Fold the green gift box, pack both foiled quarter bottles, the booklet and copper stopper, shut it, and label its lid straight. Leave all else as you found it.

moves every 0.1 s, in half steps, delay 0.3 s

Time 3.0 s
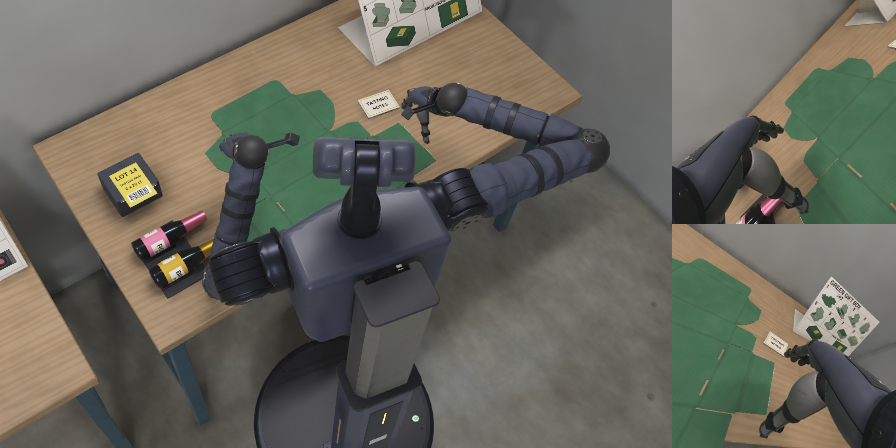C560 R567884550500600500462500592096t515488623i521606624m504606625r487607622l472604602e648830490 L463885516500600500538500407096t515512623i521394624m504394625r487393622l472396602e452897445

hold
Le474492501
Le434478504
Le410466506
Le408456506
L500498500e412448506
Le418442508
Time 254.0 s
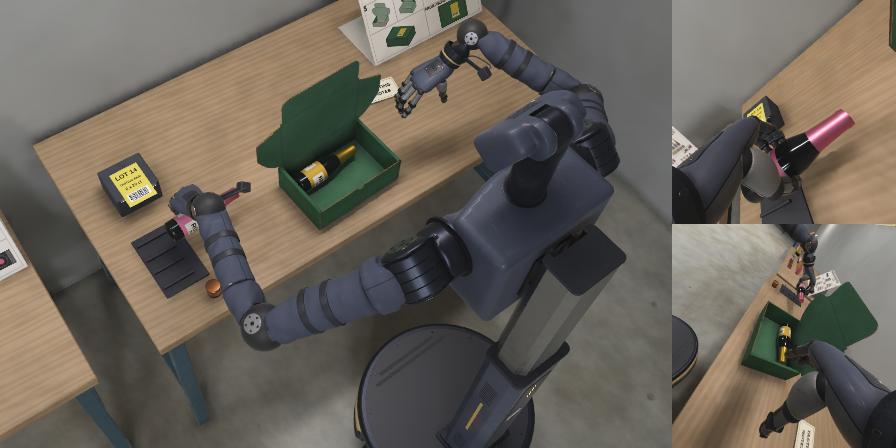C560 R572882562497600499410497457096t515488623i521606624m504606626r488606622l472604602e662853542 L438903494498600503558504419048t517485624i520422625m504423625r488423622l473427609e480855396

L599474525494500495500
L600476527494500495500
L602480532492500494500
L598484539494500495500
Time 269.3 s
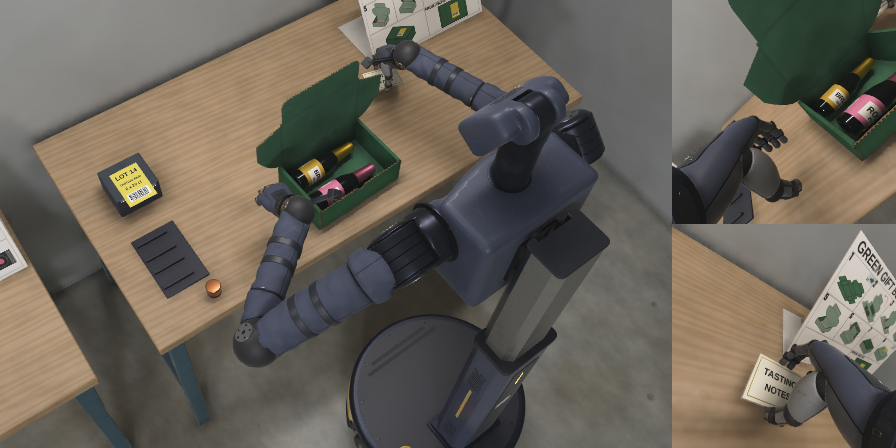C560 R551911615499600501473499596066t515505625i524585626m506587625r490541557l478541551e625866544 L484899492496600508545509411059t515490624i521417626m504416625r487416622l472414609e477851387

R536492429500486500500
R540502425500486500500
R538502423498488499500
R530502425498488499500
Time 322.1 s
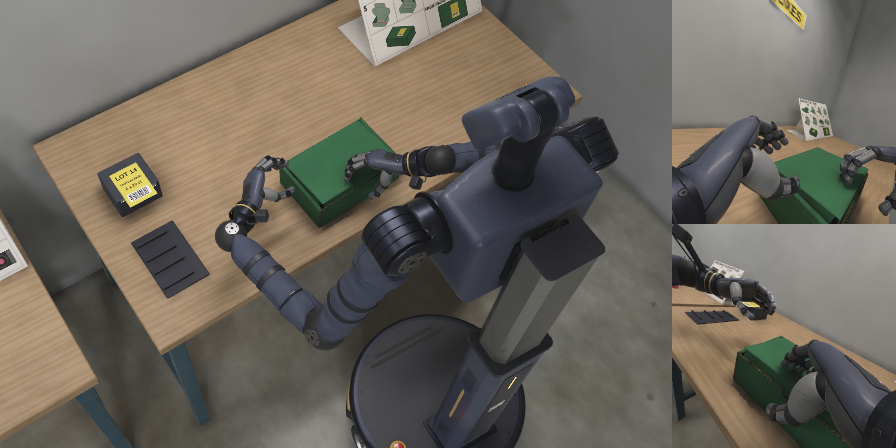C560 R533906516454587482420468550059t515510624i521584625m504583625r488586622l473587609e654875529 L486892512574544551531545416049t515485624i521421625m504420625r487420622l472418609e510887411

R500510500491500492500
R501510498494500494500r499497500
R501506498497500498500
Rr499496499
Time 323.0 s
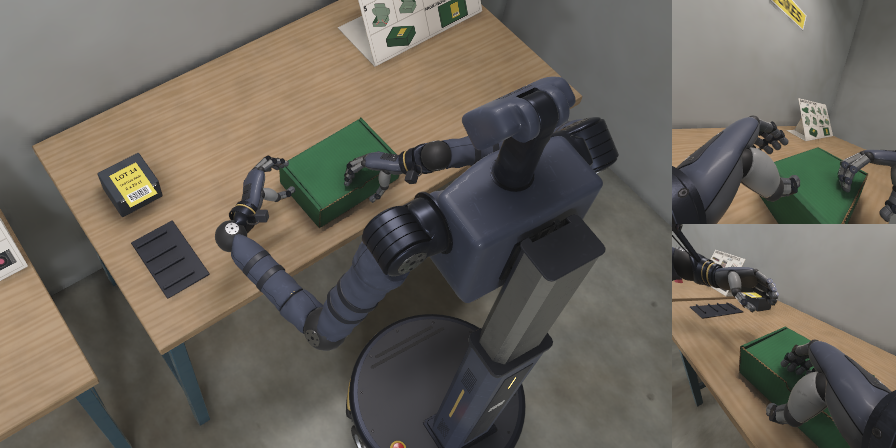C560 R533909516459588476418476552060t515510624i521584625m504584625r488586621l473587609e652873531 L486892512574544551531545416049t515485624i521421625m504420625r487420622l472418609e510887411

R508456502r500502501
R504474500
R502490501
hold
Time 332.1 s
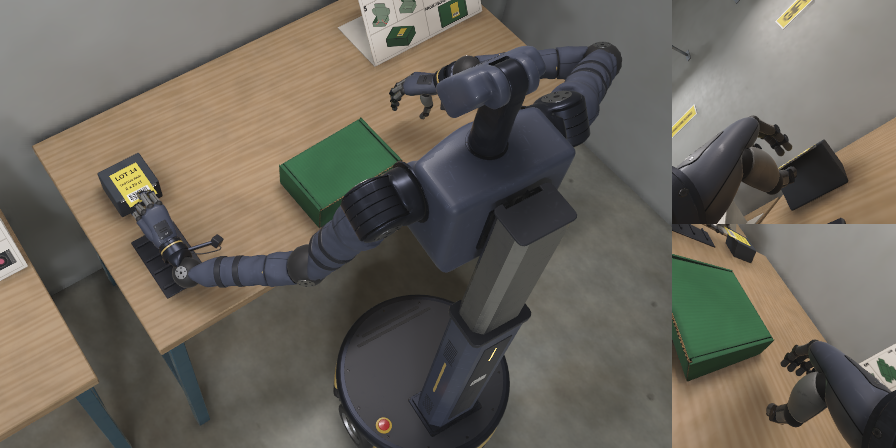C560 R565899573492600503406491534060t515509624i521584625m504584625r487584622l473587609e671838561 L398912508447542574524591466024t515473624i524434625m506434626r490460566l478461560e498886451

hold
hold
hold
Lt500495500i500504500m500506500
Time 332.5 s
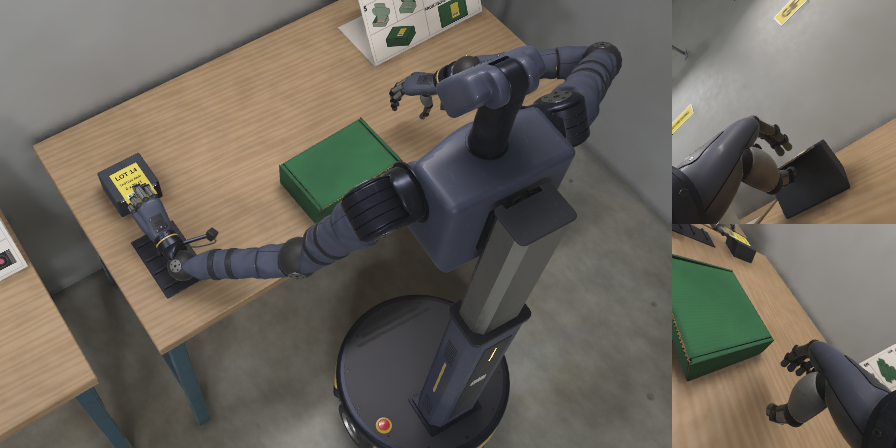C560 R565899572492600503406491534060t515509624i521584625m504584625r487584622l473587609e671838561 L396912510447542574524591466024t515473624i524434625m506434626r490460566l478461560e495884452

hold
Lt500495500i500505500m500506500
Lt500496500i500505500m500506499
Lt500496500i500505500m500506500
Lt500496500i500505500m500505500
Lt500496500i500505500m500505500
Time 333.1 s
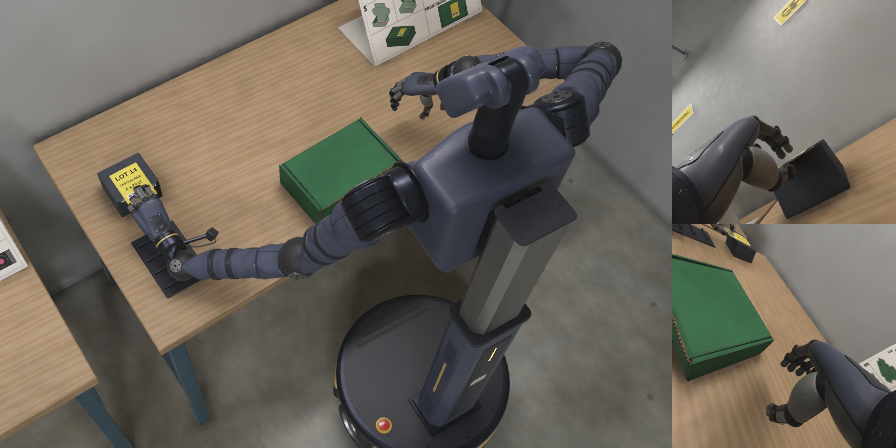C560 R565899572492600503406491534060t515509624i521584625m504584625r487584622l473587609e671838561 L396912510447542574525591466012t515467624i524439625m506441625r490460566l478461560e495884452

Lt500496500i500505500m500505500
Lt500496500i500505500
Lt500499499i499501499m500501499
Lt501494498i499502499m499503498r500500499l501500499
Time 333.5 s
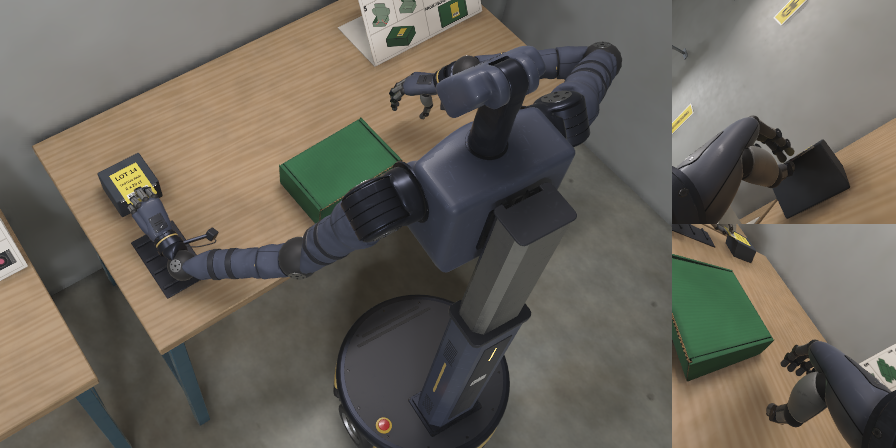C560 R565899572492600503406491534060t515509624i521584625m504584625r487584622l473587609e671838561 L396912510447542574525591466002t515463624i524445626m506447626r490460566l478461560e495884452

Lt501490496i499503498m499505496r500500497l501500497
hold
Lm500506497r500500497l501500497
Lt501493498r500500497l500500498
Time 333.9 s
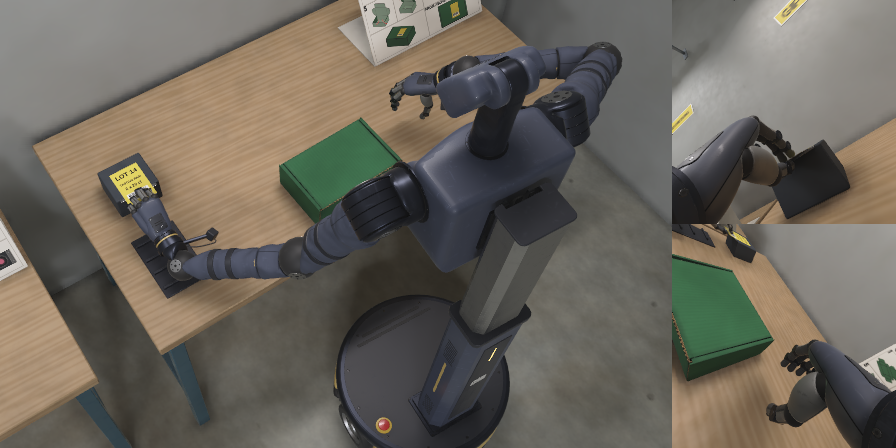C560 R565899573492600503406491534060t515509624i521584625m504584625r487584622l473587609e671838561 L396912510447542574524591466000t515462624i524447625m506447626r490460565l479461559e495884452

Ll500500498
Lr500500497l500500498
Li499503499l500499498e497500489
L500502500r500499497l500499498
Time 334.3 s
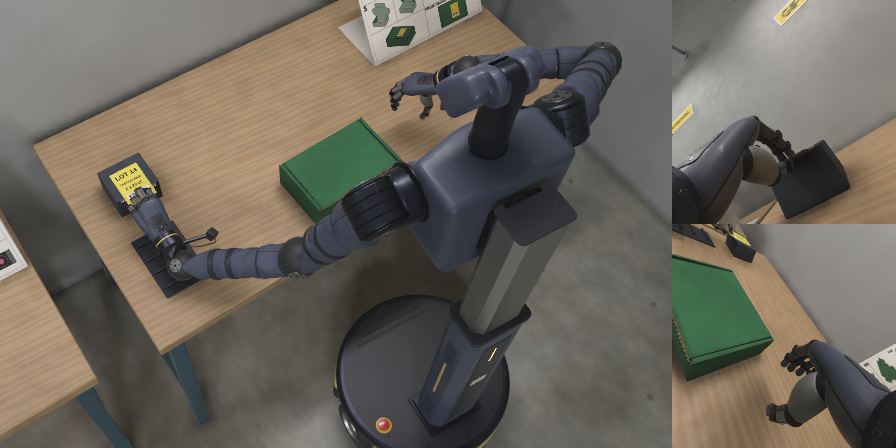C560 R565899572492600503406491534060t515509624i521584625m504584625r487584622l473587609e671838561 L396912510447542574524591466000t515460624i524447625m507447625r490460561l479460556e495884452

Le495502481
R498500499500496500500 L500496500l500499498
R490500497501488498500 L499484502r499499498
R484502495500480496500 L498472503
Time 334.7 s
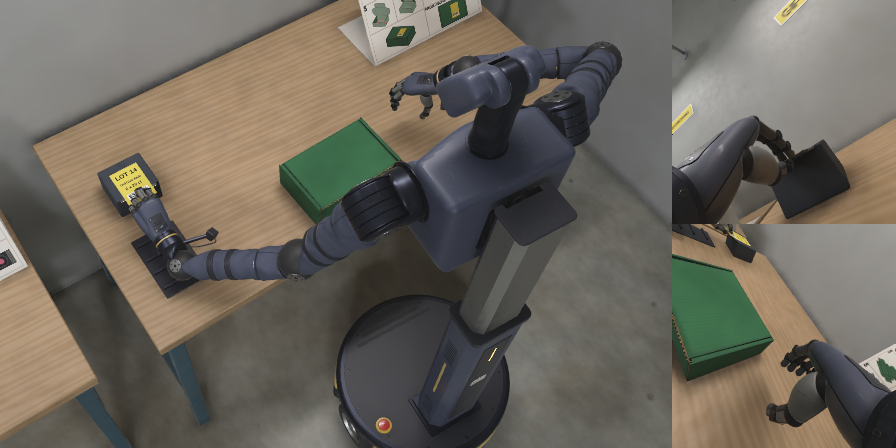C560 R565899572492600503406491534060t515509624i521584625m504584625r487584622l473587609e671838561 L396912510447542574524591466000t515461624i524447625m507448625r490459558l479460553e495884450

R478500494500472496500 L498468503
R474500492500466496500 L499462502r500498499
R473500491501466494500 L499448502e508506479
R471500490501466494500 L499438502e508506474
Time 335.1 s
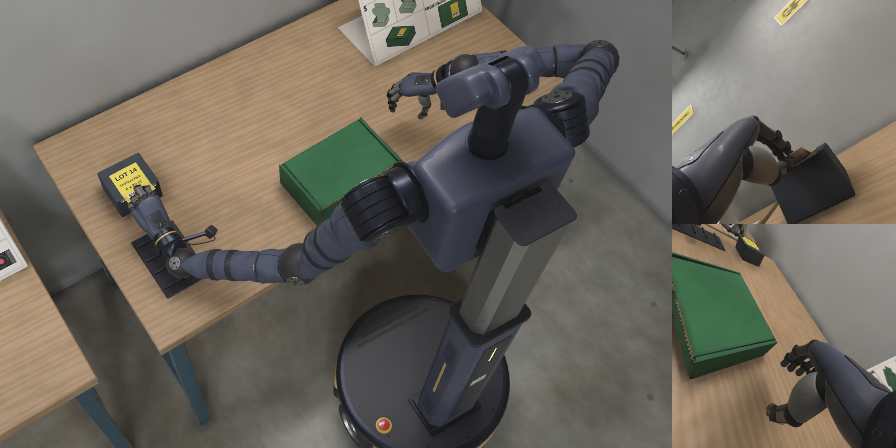C560 R563900572493600502403493523060t515509624i521584625m504584625r487584622l473587609e668837564 L396908511447542574525591465000t515460624i523448625m507448625r490458556l478459551e496885448

R471500490501464494500 L500432500
R473500491501464494500 L511430504500498500500
R473500491501464494500 L535432511500490500500t500493498
R474500492500464496500 L561436514500482500500
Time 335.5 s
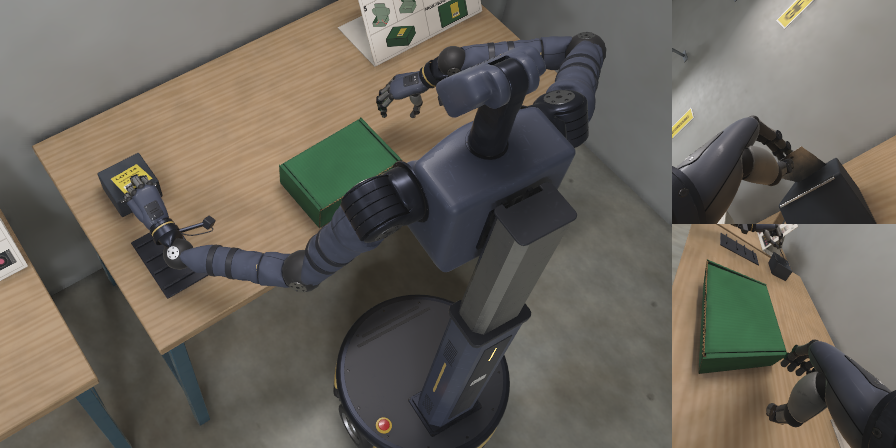C560 R557900570497600501400498497060t515509624i521584625m504584625r487584622l473587609e659836568 L395896511447543574525590465000t515460624i523448625m507449625r490457556l478459551e499887443

R474500492500466496500 L578438517500478500500
R473500491501466494500 L586444520501478503500e547510435
R471498490501464494500e446496513 L590456520502482504500e502486393
R474498489501468494500 L595476520502488501500e476472389
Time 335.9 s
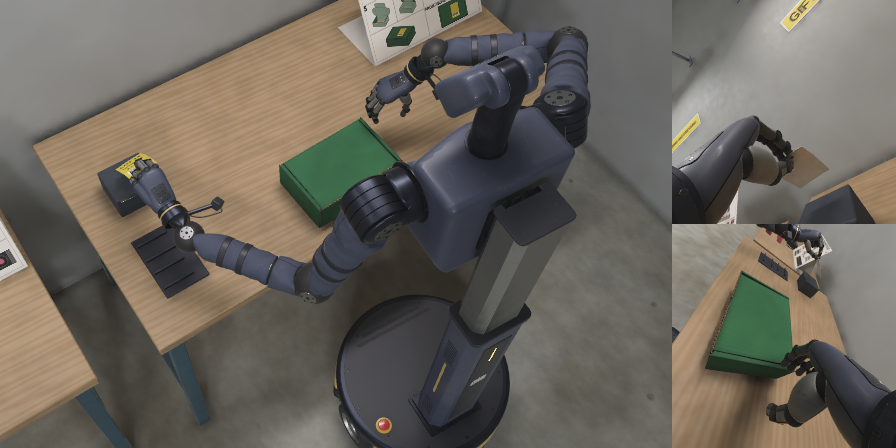C560 R551900568501600502405502469060t515509624i521584625m504584625r487584622l473587609e649836572 L405882513441544568529590467000t515460624i524447625m507449625r490457556l478459551e510891435

R479500492500474496500 L597492519e506484439
R487502495501482498500 L598504522501498498500e542506483
L602504524e560514500
R502500501 L602506524e567514504
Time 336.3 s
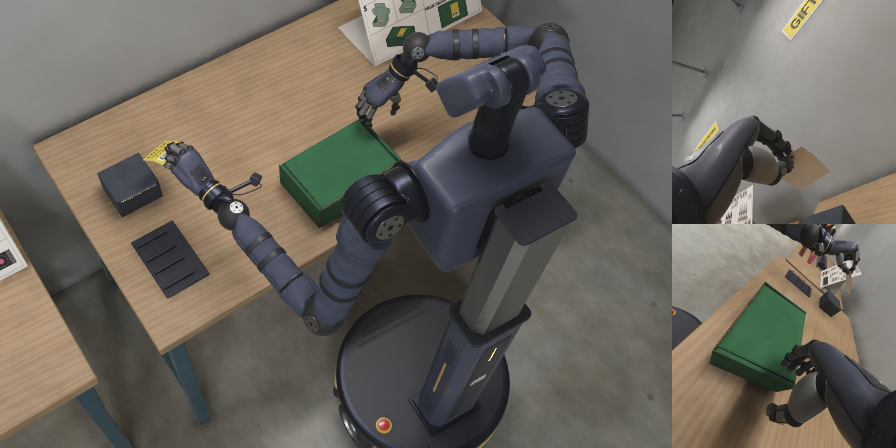C560 R545900566505600503416506446060t515509624i521584625m504584625r487584622l473587609e638836574 L425875517433543561531590471000t515460624i524447625m507449625r490457556l478459551e510887415

L599506520e557508501
L596506518500498500500e537500492
L596506521e515496486
L598508522e508498491
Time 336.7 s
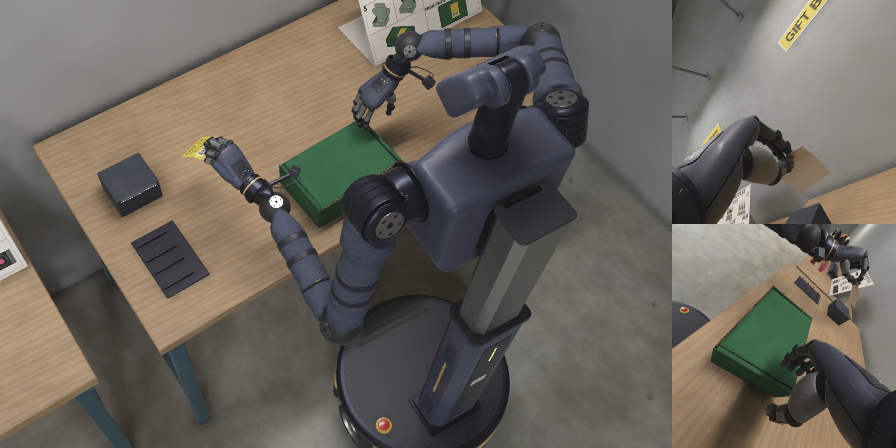C560 R544900566505600504419507442060t515509624i521584625m504584625r487584622l473587609e637836574 L448876523433543560532591472000t515460624i524447625m507449625r490457556l478459551e524890415

L598508522e509500496
L598508522e512502503
L598510522500502500500e508502507
R500500500 L598514522500504500500e492502507
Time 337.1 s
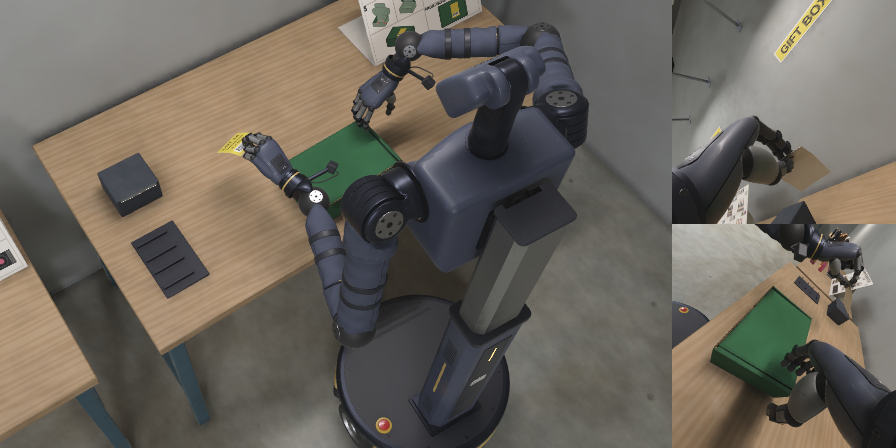C560 R544900566505600504419507442060t515509624i521584625m504584625r487584622l473587609e637836574 L470877527432543560532590472000t515460624i524447625m507449625r490457556l478459551e527889413

L595520520500508500500t499493497e494502506
L593524519500512500500e511502504
L595526520500514500500e499504509
L596526518500516500500e495504513
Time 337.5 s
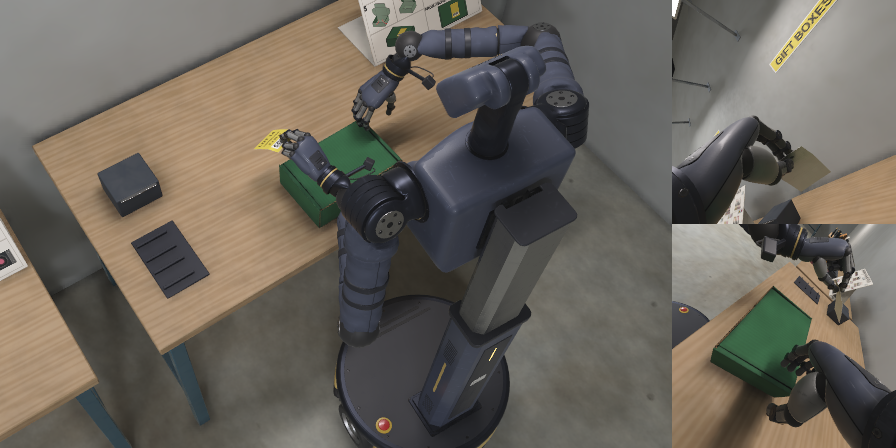C560 R544900566505600504419507442060t515509624i521584625m504584625r487584622l473587609e637836574 L492880532433542561531591472000t515460624i524447625m507449625r490457556l478459551e528890414

L593526519500516500500e508504514
L587526518500514500500e520504516
L568520514500510500500e518504513
L545512510498508499500
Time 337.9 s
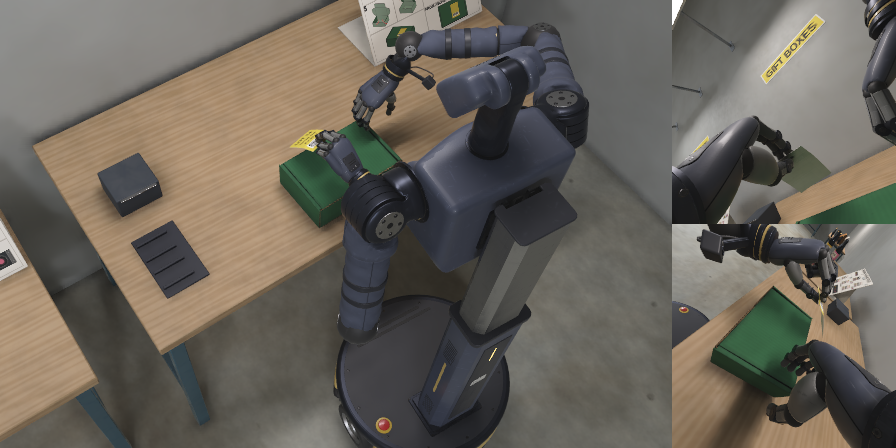C560 R544900566505600504419507442060t515509624i521584625m504584625r487584622l473587609e637836574 L513885536440542568528591469000t515460623i524447625m507449625r490457556l478459551e529891417

L520506505
L504502500
hold
hold
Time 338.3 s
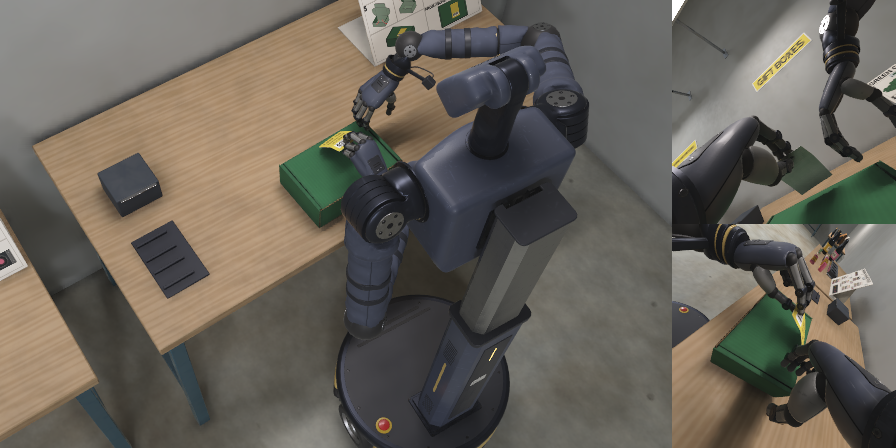C560 R544900566505600504419507442060t515509624i521584625m504584625r487584622l473587609e637836574 L527889539445543572526591466000t515460623i524447625m507449625r490457556l478459551e533891419

L499504502498504503500
L496510502497508505500
L495518501497508505500
L498524499497506505500
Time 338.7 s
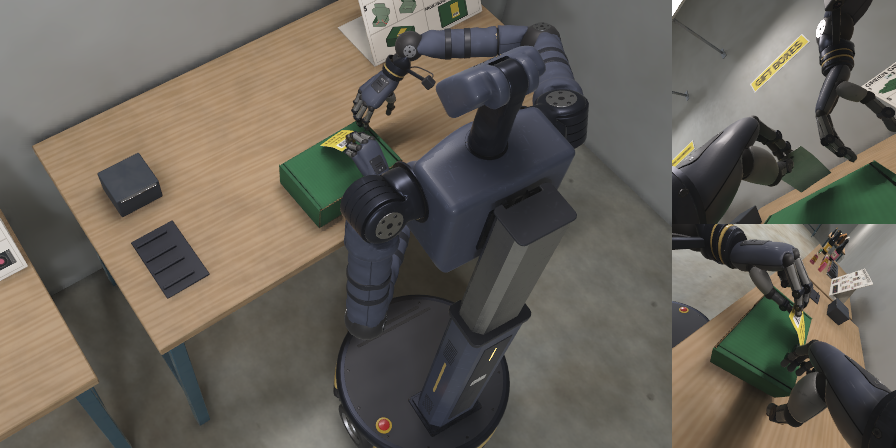C560 R544900566505600504419507442060t515509624i521584625m504584625r487584622l473587609e637836574 L527889539445543572525590466000t515460623i524447625m507449625r490457556l478459551e532891419

L503526495
R498500499 L507528492
R483500490 L508530491
R465502480 L506526490
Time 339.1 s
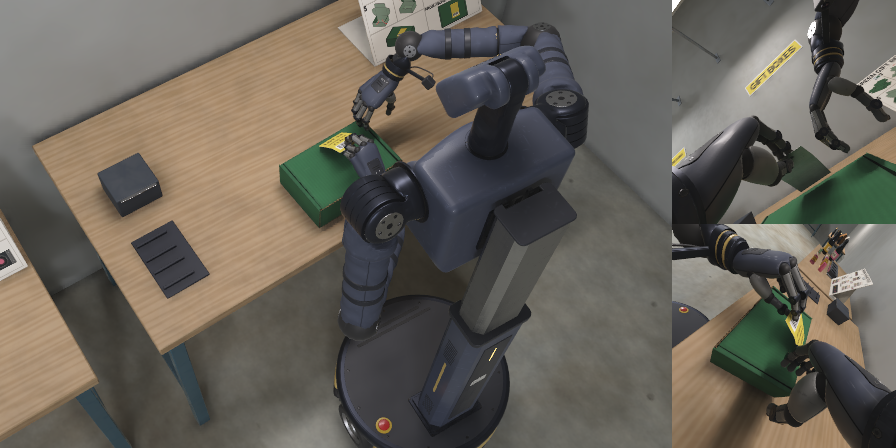C560 R544900566505600504419507442060t515509624i521584625m504584625r487584622l473587609e637836574 L526894539447542574520591463000t515460623i524447625m507449625r490457556l478459551e528891418

R452502472 L506524490
R446502466 L506522490
R446502466500502500500 L508518491
R448506470 L508516491
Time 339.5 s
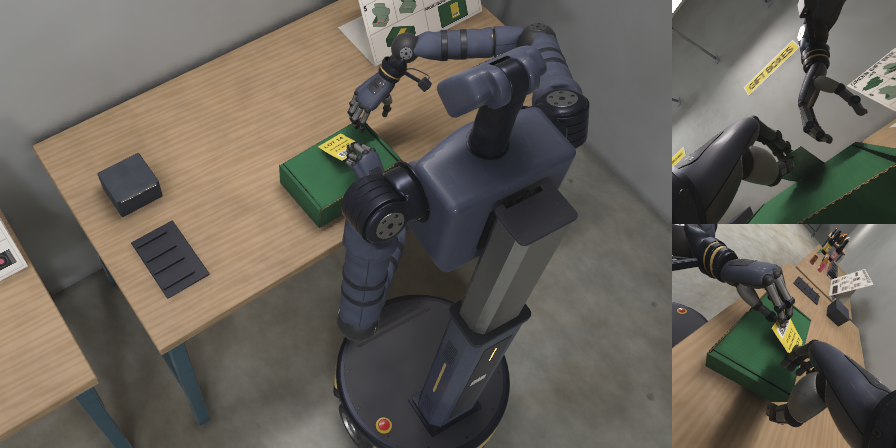C560 R539900563506600504419507442060t515509624i521584625m504584625r487584622l473587609e630837574 L528900537447542574520591463000t515460623i524447625m507449625r490457556l478459551e528891418

R463516476
R481526485e478508494 L501502498
R493530492
R501528498
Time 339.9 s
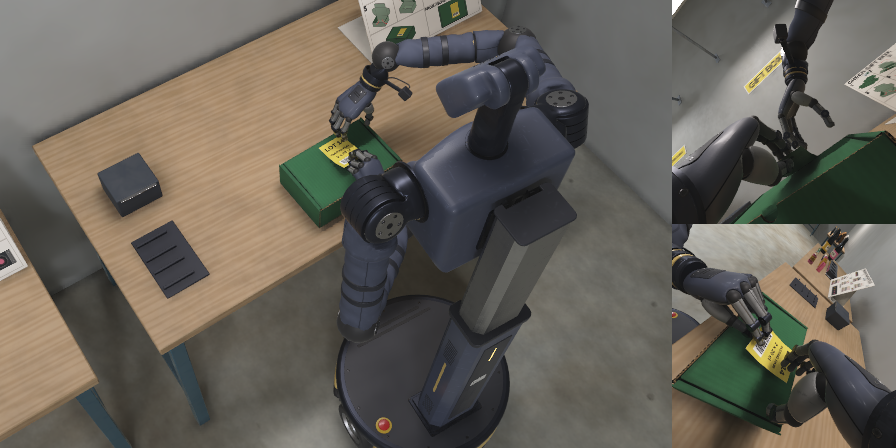C560 R527901556506600504418507443060t515509624i521584625m504584625r487584622l473587609e620840572 L529904535447542574520591463000t515460623i524447625m507449625r490457556l478459551e528891417

R503524499
R502520501
R502520501
Ri500502500m499502501
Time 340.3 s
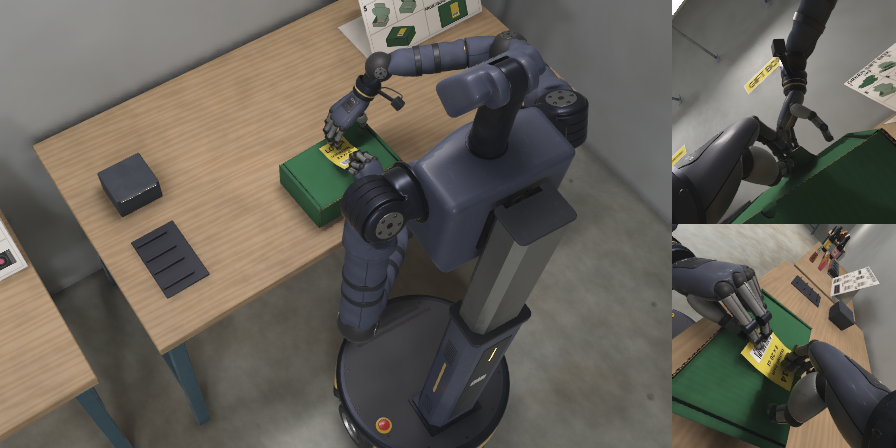C560 R526907554505600504418506443059t515509624i521584625m504584625r487584622l473587609e619842571 L530904535447542574520591463000t515460623i524447625m507449625r490457556l478459551e528891417

Rm499503501
Rm499504501
Ri501504501 Lt499495499i500502500m499504498
Rm499505502 Lt500498500i500501500m500501500
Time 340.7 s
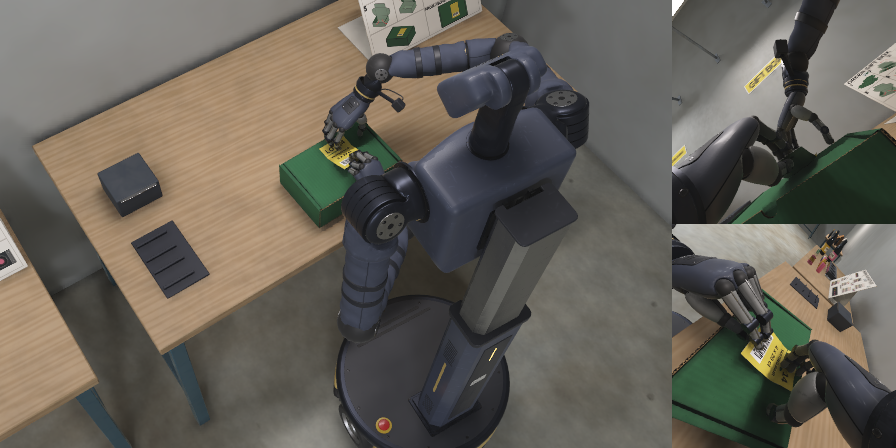C560 R525907554503600503418505443057t515509624i521582625m504582624r487584622l473587609e619842571 L530904535447542574520591463000t515460623i524447625m507449625r490457556l478459551e528891417

Ri501504501m499505502 Lt500501500i500499500m500499500
Ri501505501m499505502 Lt500502500i500498500m500498500
Lt500503500i500496500m500496500
Rm499506501 Lt500504500i500495500m500495500
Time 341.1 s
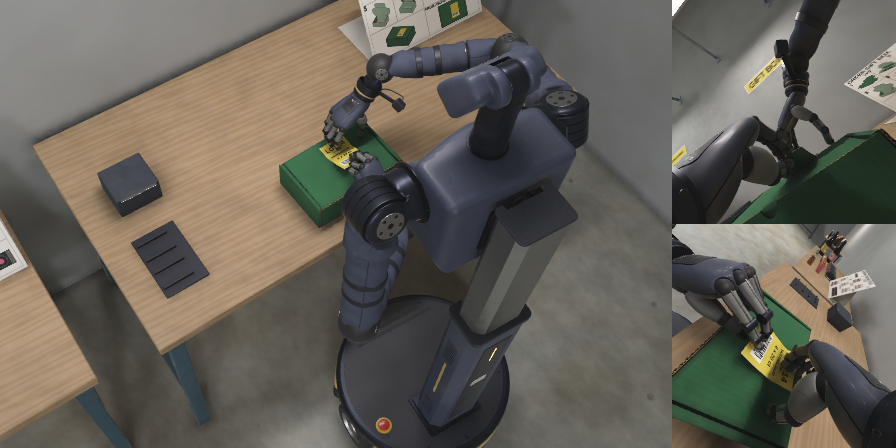C560 R525907554503600503418504443058t515509624i521582625m504583625r487584622l473587609e619842571 L530904535447542574520591463000t514460624i524447625m507448625r490457556l478459551e528891417

Ri500506500m499506502 Lt501506500i500494500m500492500r500502504l500501502
Lt501507500l501502506
Lt501506500r500502507
Lt501504500r500500504l500500502
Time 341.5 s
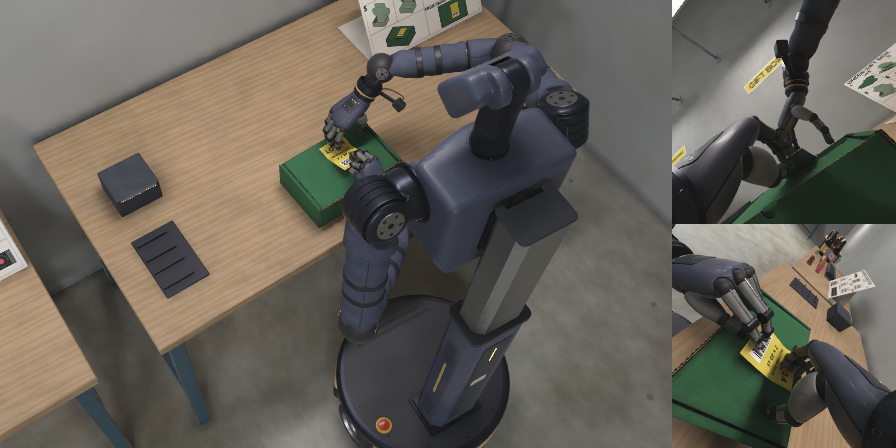C560 R526907554503600503418504443059t515509624i521583626m504584625r487584622l473587609e619842571 L530904535447542574520591463006t514465624i524443625m507444625r490457556l478459551e528891417

Ri500506499 Li500499500r500500502l500500502
Ri500507499m500506501 Lr500500502
hold
Ri500502500m500507502 L502502497t500499500r500500502l500500502
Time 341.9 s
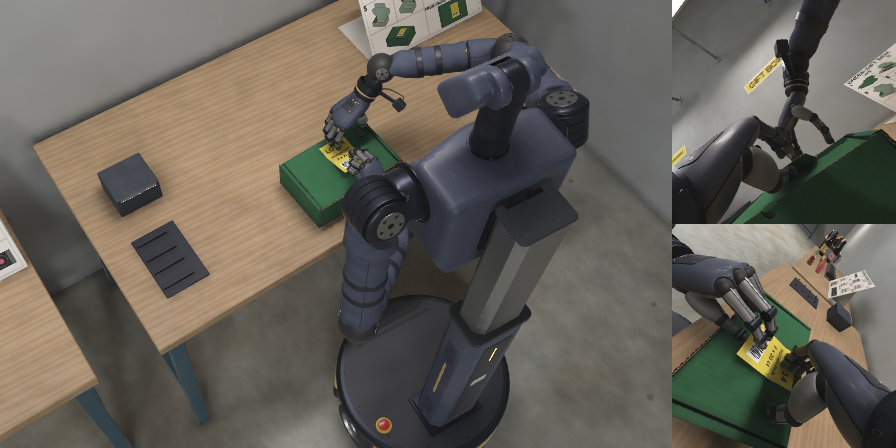C560 R526907554503600503418504443059t515509624i521583626m504584625r487584622l473587609e619842571 L530904535447542574520591463018t515472624i524440625m506439625r490459562l478460556e528891417

L508502491t500498500r500500502
Ri500501500 L511500485
Ri500500501m499508502 L513498482t499497499
L515498481t499497499l501500500e498496487
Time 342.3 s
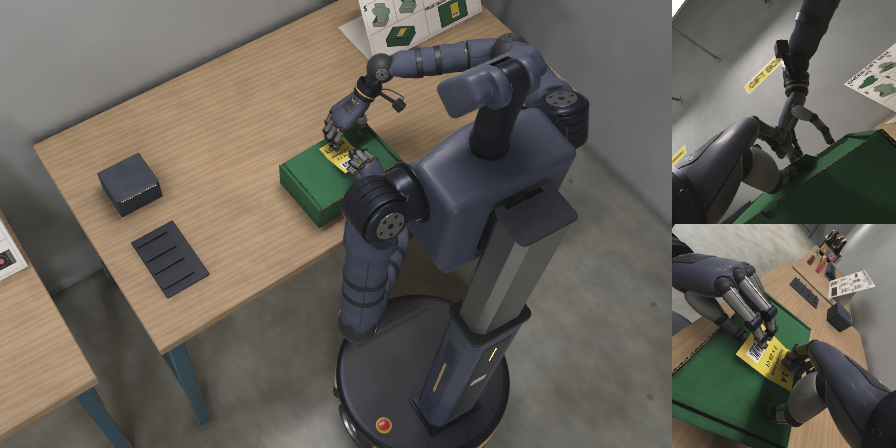C560 R525907554503600503418504443061t515509624i521587625m504583625r487584622l473587609e619842571 L530904534447542574520591463019t516473625i524439625m506439625r490459565l478461559e529890417

Ri499499500 L518498481t499496499
Ri499498500m499507502 L517498482
Ri499497500 L514500483
L510500487t500497499
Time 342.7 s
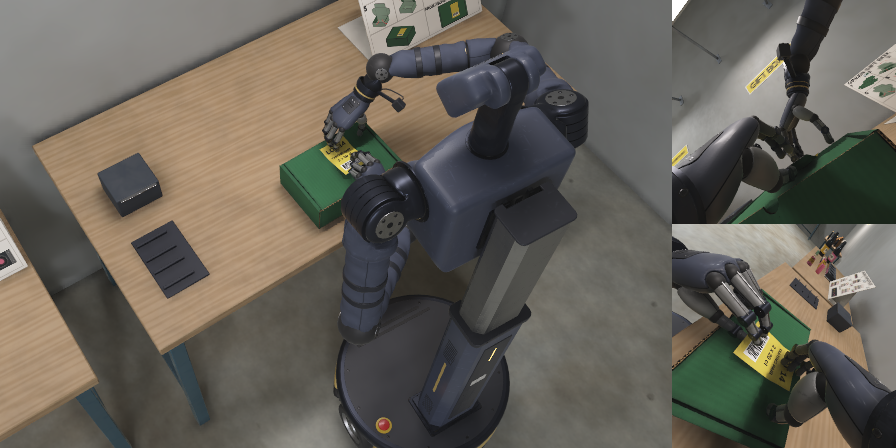C560 R525907554503600503418504442062t515509624i522588626m504586625r487584622l473587609e619842571 L532904532447542574520591463017t514471625i524439625m506439625r490459566l479461559e528890415

Ri499497500m498504503 L509498492
hold
Ri499497500m498503503
hold
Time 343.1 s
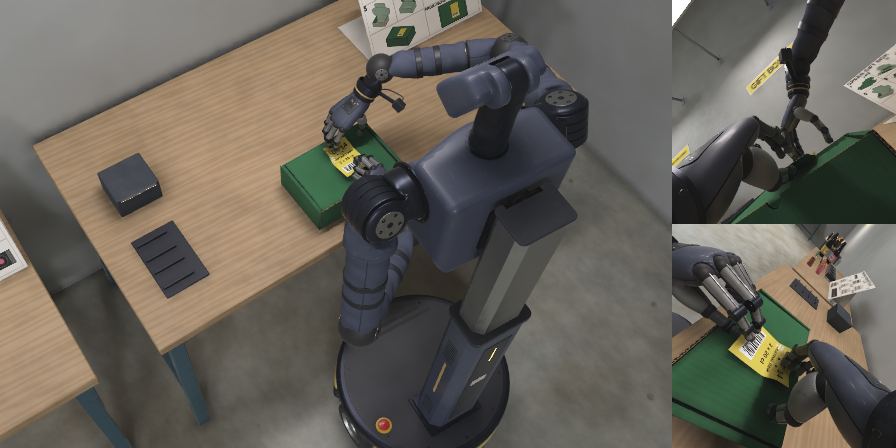C560 R525907554503600503418504442062t515509624i521587625m505587625r487584622l473587609e619842571 L533904530447542574520591463016t515470625i524439625m506439625r490459566l479461559e529890414

hold
R503526506i501501500m499502502
R503530506m499502502
R506530506m499502502
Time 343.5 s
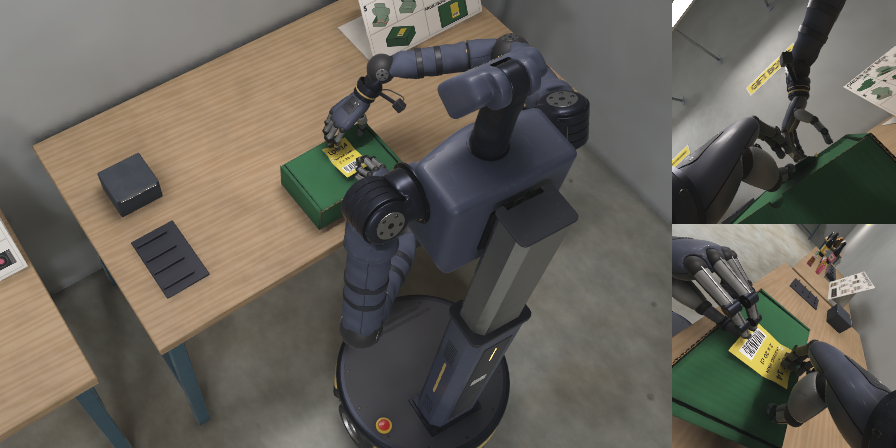C560 R525907553502600503418504442061t515509624i520584625m504587626r487584622l473587609e619842571 L534903529447542574520591463014t515468624i524439625m506439625r490459566l479461559e529889413

hold
L500502500
Ri500501500m499502503 L503500495
L505498491
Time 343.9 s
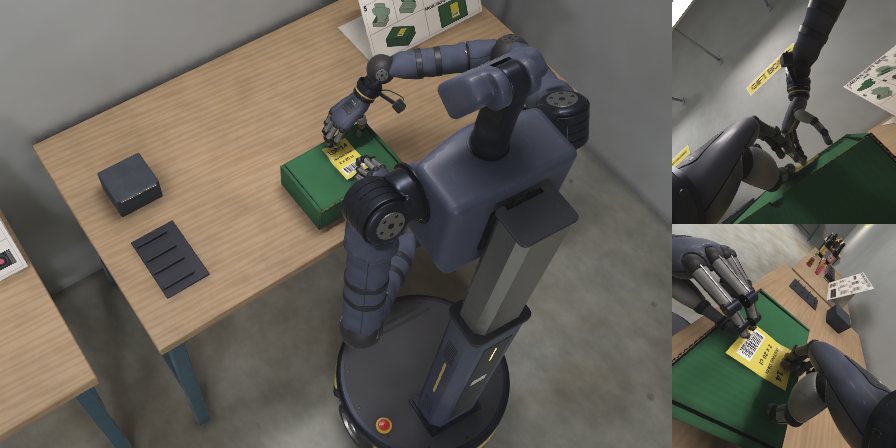C560 R525907553502600503418503442060t515509624i521584625m504585625r487584622l473587609e619843571 L534903529447542574520591463014t515467624i524439625m506439625r490459566l479461559e529889413

L505498491
L507498492
Ri500502500 L506498494
hold
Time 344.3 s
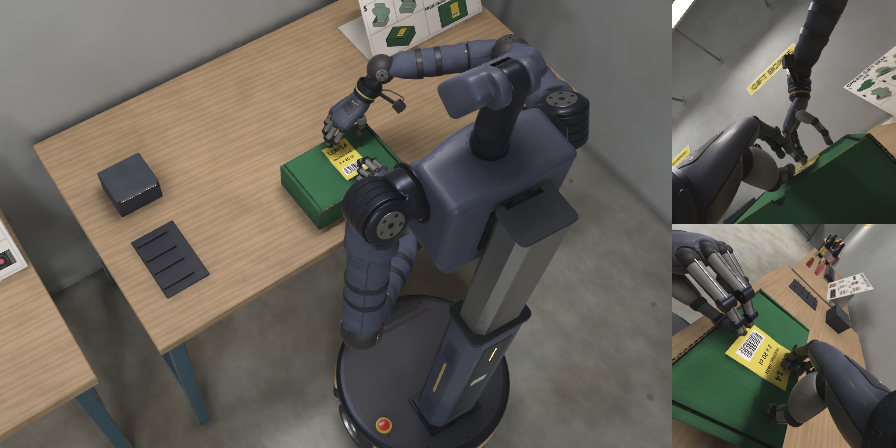C560 R525907553501600503418503442060t515509624i521583625m504585625r487584622l473587609e619843571 L535903527447542574520591463014t515467624i524439625m506439625r490459566l479461559e530889411

Rm499502503
L498502503
hold
hold
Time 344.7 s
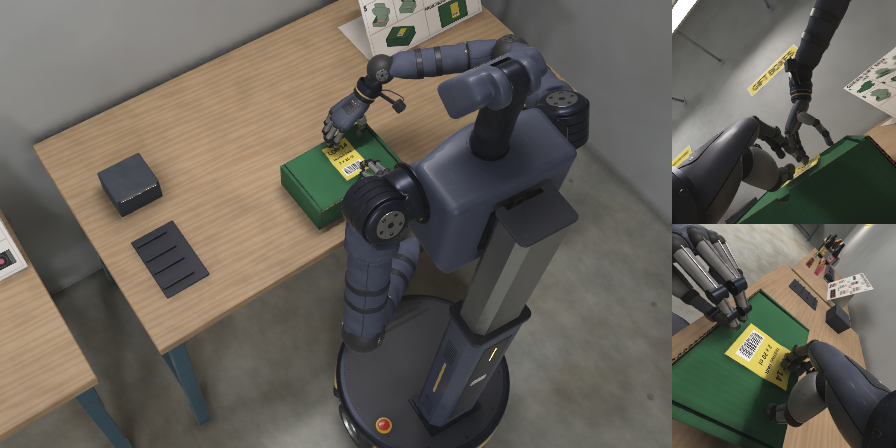C560 R525907553501600503418503442060t515509624i521584625m504585625r487584622l473587609e619843571 L537903525447542574520591463014t515467624i524439625m506439625r490459566l479461559e530888410

hold
L497502505
L494504506
Rm499501503
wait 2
L506492485
R509528505 L513484466
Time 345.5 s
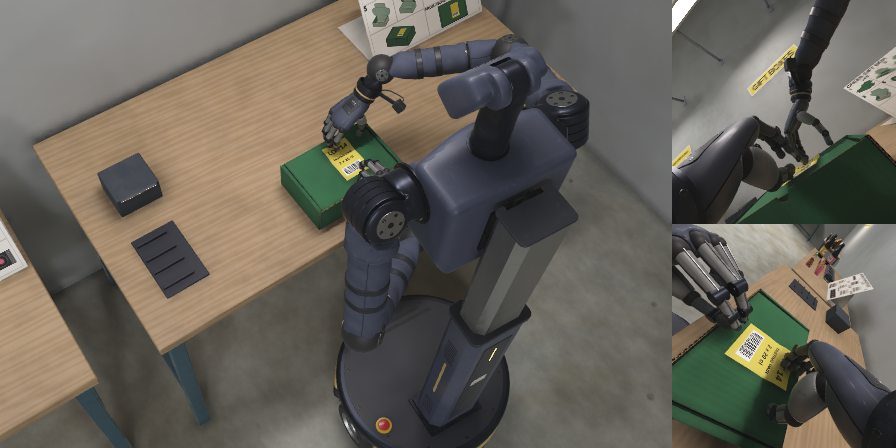C560 R525907553501600503418503442060t515509624i521584625m504585625r487584622l473587609e619843571 L536903525447542574520591463014t515467624i524439625m506439625r490459566l479461559e530889411

R515524497502502489500 L507478451
R521522487502504489500 L494476443
R527520477 L468476435e455468442
R532520468i500499500m501501502 L445478431e436458440
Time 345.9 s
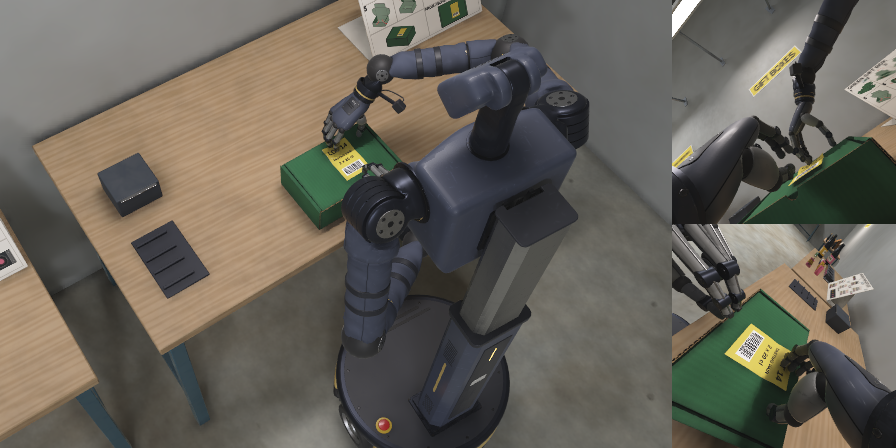C560 R525907553502600503418503443061t515509624i521585625m503585625r487584622l473587609e620843571 L538899518447542574520591462014t515467624i524439625m506439625r490459566l479461559e530886404

R534520464501500491500m501500502 L435478428500500500500e430450441
R534520464 L436478431
R534520464m502500502 L449484445
R534522464 L462488462
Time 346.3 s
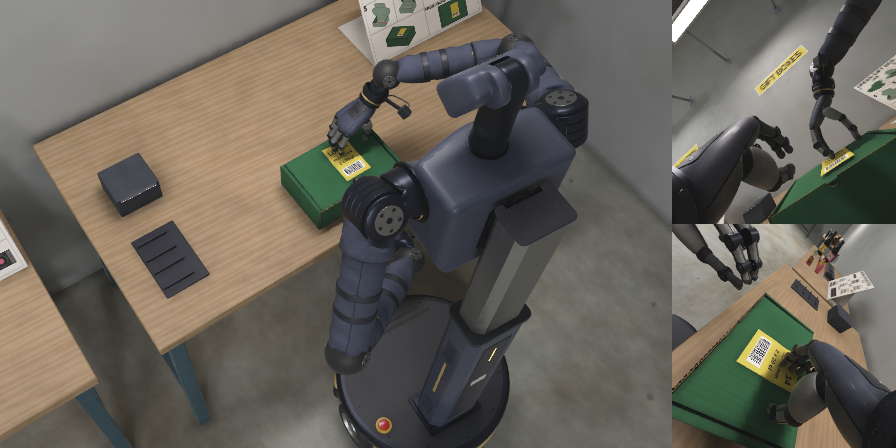C560 R530907548502600503417504445060t515509624i521585625m501585626r487584622l473587609e624842572 L528894503447543574520590462014t515467624i524439625m506439625r490459566l479461559e517877391

R535522463m503501501r501501500e510502499 L479494481
R533522463m504501501e507500500 L494498494
R518520462m504502501
R498518464m504502501
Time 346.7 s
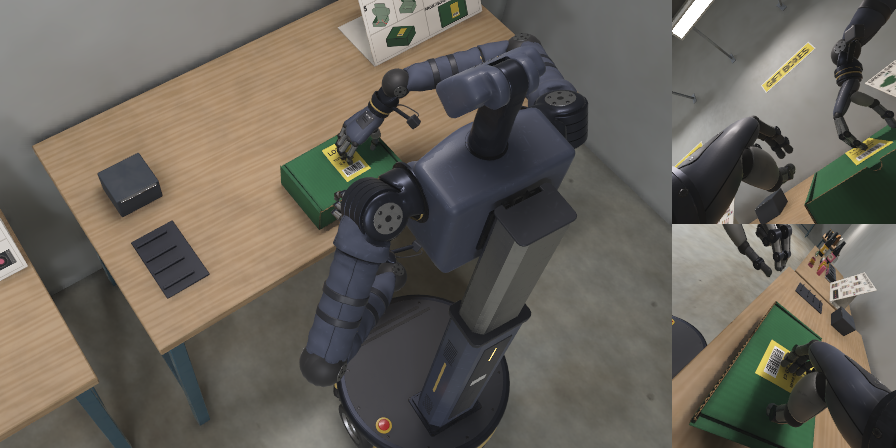C560 R535907541502600503417504445060t515509624i521584625m501584626r487584622l473587609e628843572 L519891494448542574520590462014t515467624i524439625m506439625r490459566l479461559e508868384

R479516484m504505502
R467516509m503507502
R460514533i500506500m501510502
R460514549m501511502
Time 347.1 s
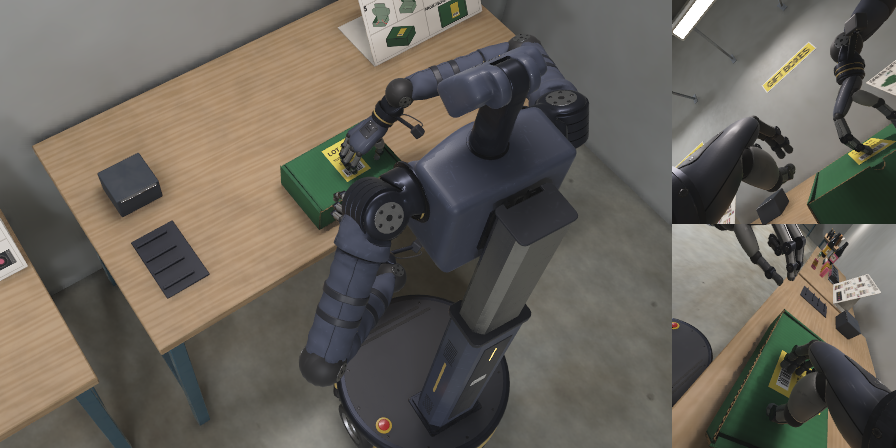C560 R535908535504600503417505445054t515509624i521580625m506578625r488585622l473587609e626843571 L520891494447542574520590462014t515467624i524439625m506439625r490459566l479461559e508868384

R462514557i500505500m500510502
R469516558m499509503
R493516556i499500501m498508503
R520516553i499498500m497506502
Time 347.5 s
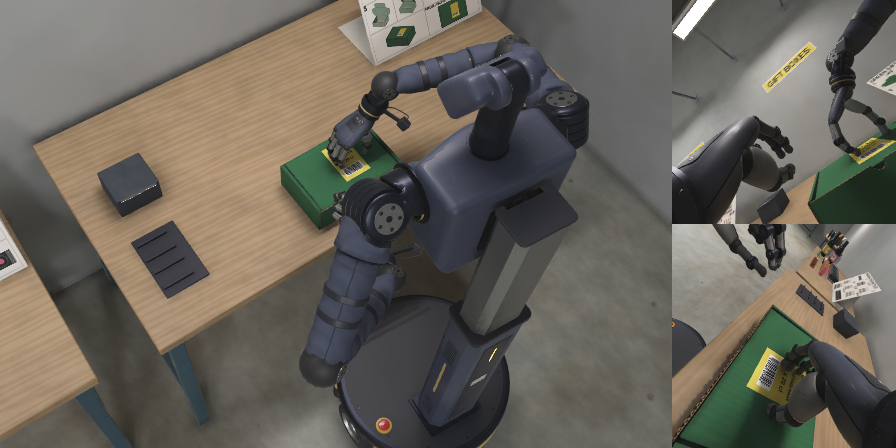C560 R526908543504600502417505444060t515509624i522586625m509583624r488585622l473587609e619843571 L520891493447542574520591462014t515467624i524439625m506439625r490459566l479461559e508868384

R542518552m496502502
R553520540m495495502e542492508
R554520506m496488502
R552520475m496483501
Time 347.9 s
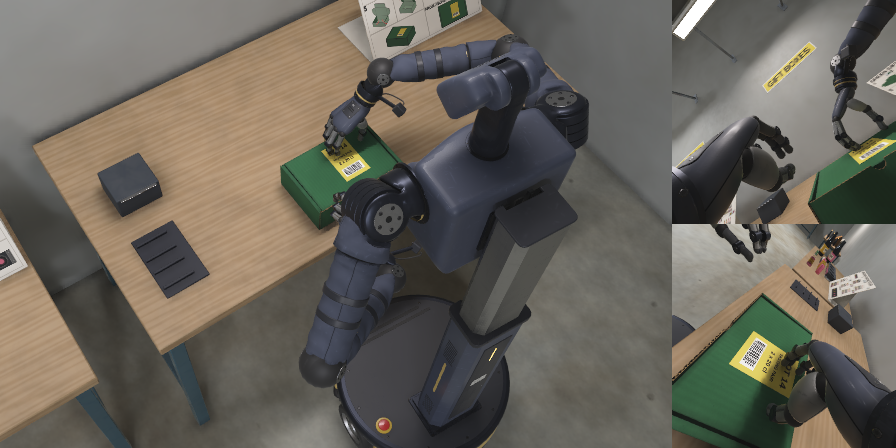C560 R528907552503600502418504444068t515509624i521585625m508599625r488585622l473587609e622843571 L519891493447542574520591463014t515467624i524439625m506439625r490459566l479461559e508868384

R549520455m499480501
R548520449m501480500
R544514452m501487500
R546506457m502491500
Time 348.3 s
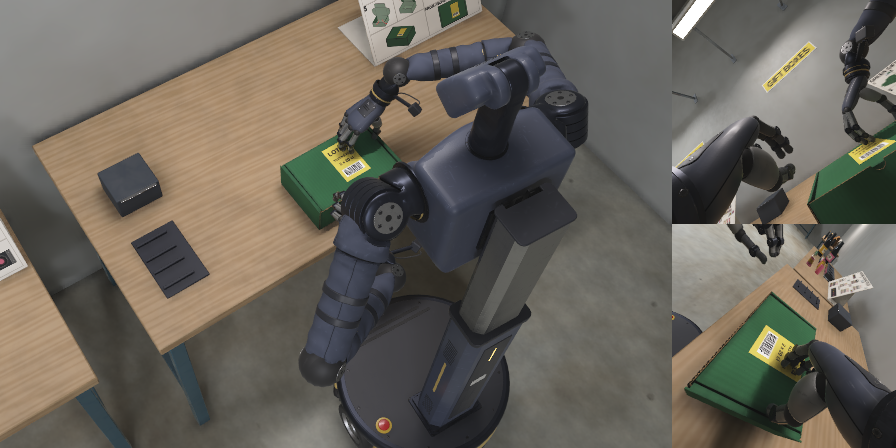C560 R537907549502600503417503444063t515509624i521585625m501589626r488585622l473587609e631842572 L519891494447542574520590462014t515467624i524439625m506439625r490459566l479461559e508868384

R542482476m502496500
R539456500m501502500e532466509
R550448517m501507500e549458507
R566456526m501508500e567462500
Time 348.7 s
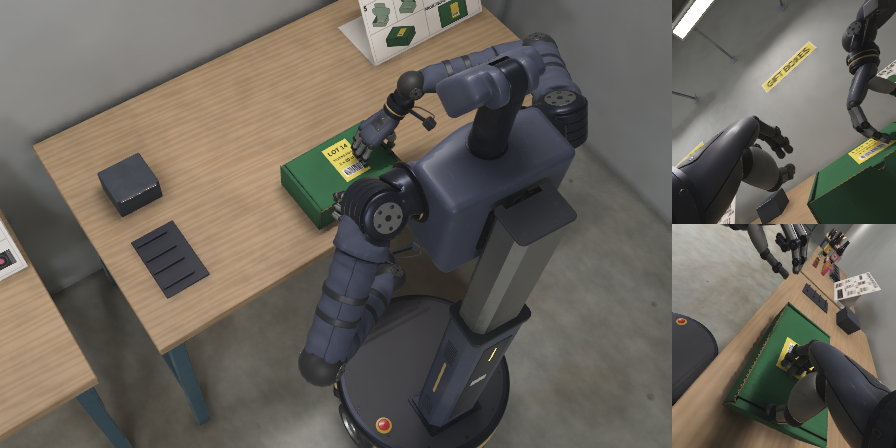C560 R546906540505600503417506444056t515509624i521585625m503576625r488585622l473587609e638841572 L519891494447542574520590462014t515467624i524439625m506439625r490459566l479461559e508868384

R573460530
R573462530
R562470524
R547476518
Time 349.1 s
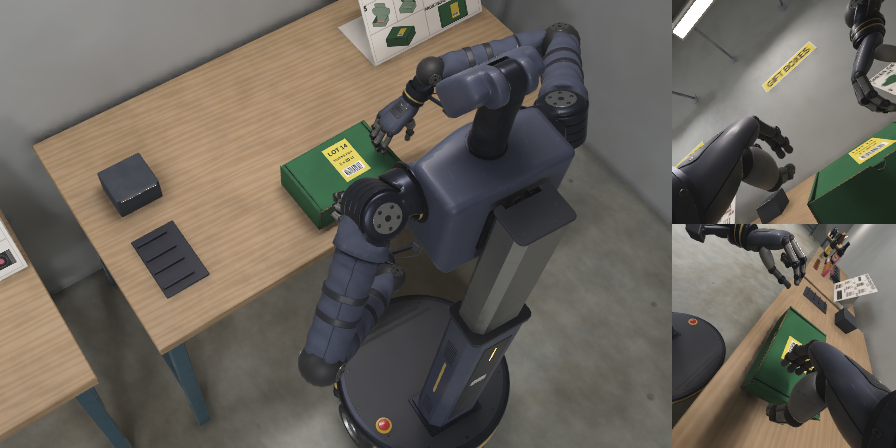C560 R559896546505600504417506444060t515509624i521585625m504584625r488585622l473587609e652833572 L519891494447542574520590462014t515467624i524439625m506439625r490459566l479461559e508868384

R526486511
hold
hold
hold
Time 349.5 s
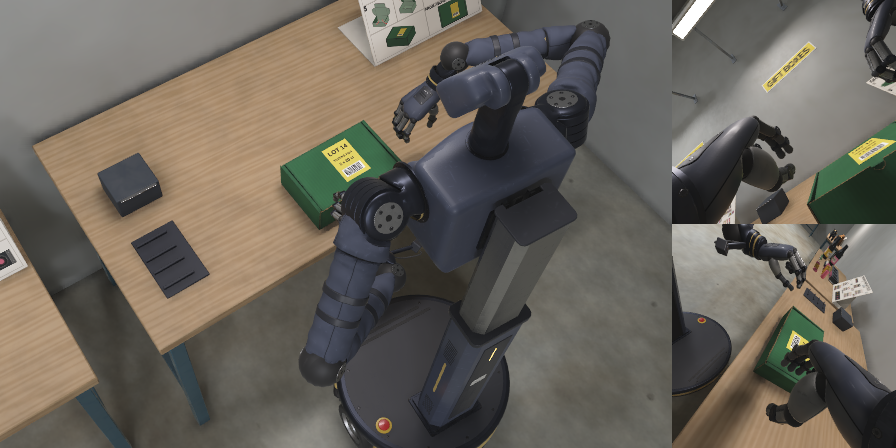C560 R570890550505600503417506444060t515509624i521585625m504584625r488585622l473587609e663828569 L519891494447542574520590462014t515467624i524439625m506439625r490459566l479461559e508868384

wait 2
L501500498
L500500496
hold
L501500498
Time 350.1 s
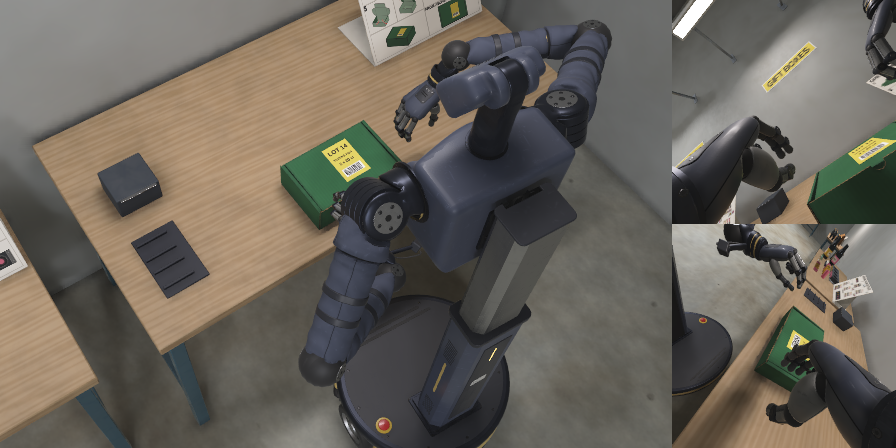C560 R570890550506600503417507444060t515509624i521585625m504584625r488585622l473587609e663828569 L519891494447542574520590462014t515467624i524439625m506439625r490459566l479461559e508868384

hold
hold
hold
hold
